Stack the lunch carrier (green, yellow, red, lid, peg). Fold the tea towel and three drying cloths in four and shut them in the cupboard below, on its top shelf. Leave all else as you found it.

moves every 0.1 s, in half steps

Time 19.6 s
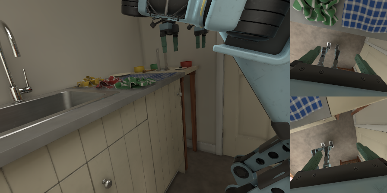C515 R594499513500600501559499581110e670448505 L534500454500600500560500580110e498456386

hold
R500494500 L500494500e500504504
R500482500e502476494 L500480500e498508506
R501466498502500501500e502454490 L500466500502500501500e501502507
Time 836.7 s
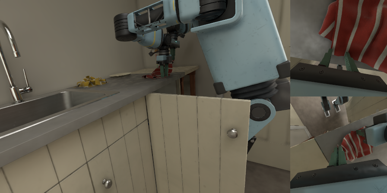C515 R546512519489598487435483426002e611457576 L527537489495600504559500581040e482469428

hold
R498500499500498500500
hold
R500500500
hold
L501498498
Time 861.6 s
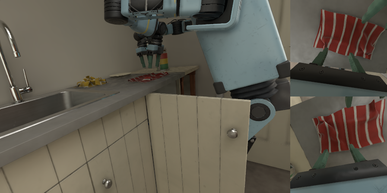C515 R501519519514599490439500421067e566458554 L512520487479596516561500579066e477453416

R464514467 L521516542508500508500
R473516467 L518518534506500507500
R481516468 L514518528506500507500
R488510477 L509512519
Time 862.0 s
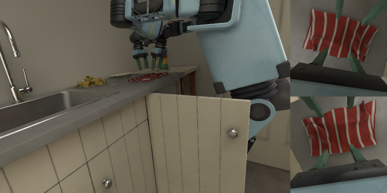C515 R495522512514598489439500421067e559461547 L515524494474594520561500579066e480456425

R491506490 L504506510
L502502505502500501500
hold
hold
hold
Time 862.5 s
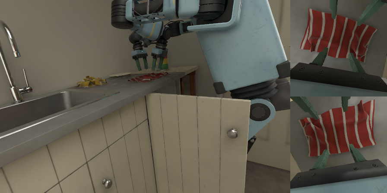C515 R494523512514598489439500421067e558462546 L516524495473594521561500579066e481456426

hold
R500502500 L500504500
R502506501 L497506501
R504514502500502500500 L497514503
R503520503e501502503 L495520507500502500500
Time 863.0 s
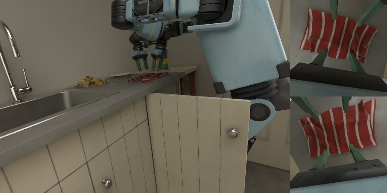C515 R495524512514598489438500421067e558462547 L515526495473594521561500579066e481457426

R503524503 L497524507e503508508
R501524503500502500500 L495526507500502500500
R504526502 L495524507
R502526501 L498524504
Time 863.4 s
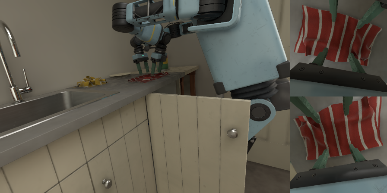C515 R495530512514598489437500422067e558464547 L514531497474594521562500578066e481460427

R500524500 L499522502
R500520500 L500520500
R500514500 L500512500
R500508500 L500506500
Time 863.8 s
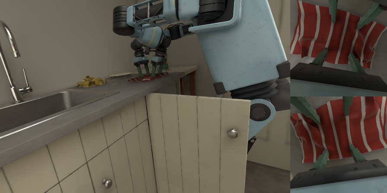C515 R495534513514598489437500422067e558467547 L514535497474594521562500578066e481462428

hold
hold
hold
R500502500 L500502500
R500504500 L499504502
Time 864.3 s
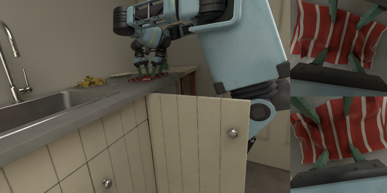C515 R495535513514598489437500422067e558467547 L514536497474594521562500578066e481463428

R500506500 L497506501
R501506498 L497506501
R501508498 L497506501
R501508498 L499506502
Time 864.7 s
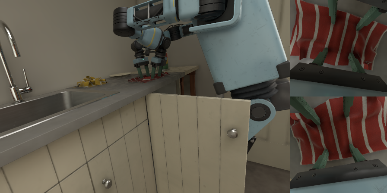C515 R495536512514598489437500422066e558468547 L514537497474594521562500578066e481464428

R503508499 L499506502
L497508501
R500508500500500500490 L498508499500500500490
R500508500501500498490 L498506499500500500490
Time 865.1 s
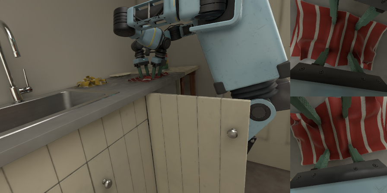C515 R496536512513599489437500422057e558468547 L514537497473594522562500578057e481464428

L500506500498500499490
R502508501498500499503 L499508502498500499503
R502506501498500499495 L497506501500500500503
L498506499
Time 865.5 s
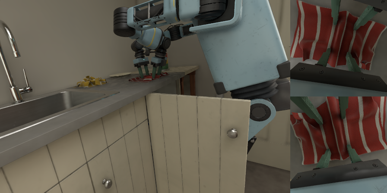C515 R496536512513598489437500422052e558468547 L514537498474594522563500578050e481464428

hold
hold
R500506500500500500492 L498506499498500499490
L498506499498500499490
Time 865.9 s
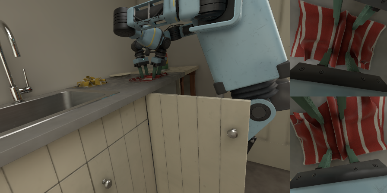C515 R496536512513599489437500422044e558468547 L514537497474594521563500578043e481464428

R502508501 L500506500500500500503
hold
R502506501501500498493 L498508499498500499490
L498508499498500499490
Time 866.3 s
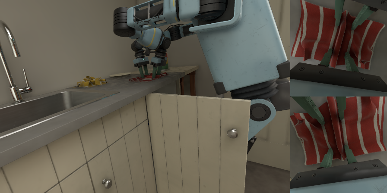C515 R496536512513599490437500422037e558468547 L514537498474594521563500578036e481464428

R500508500 L500506500
L500506500500500500504
R502508501498500499494 L498506499500500500496
L498508499
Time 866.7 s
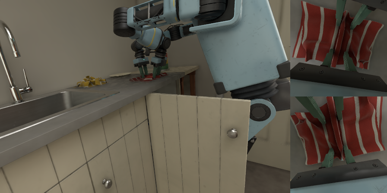C515 R496536512513598489437500422032e558468547 L514537498473594522563500578032e481464428

R499506502
hold
R502508501500500500492 L498506499498500499490
L500506500498500499490
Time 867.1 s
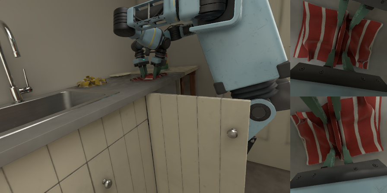C515 R496536512513599489437500422024e558468547 L514537498474594521563500578023e481464428

L500506500500500500503
L498508499
R500508500501500498494 L498508499498500499492
L498506499498500499490
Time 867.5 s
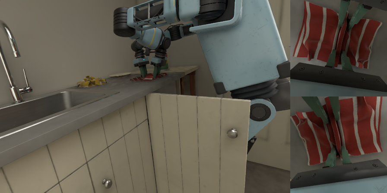C515 R496536512513599489437500422018e558468547 L514537498473594521563500578017e481464428

hold
hold
R501506503500500500492 L500508500500500500494
hold
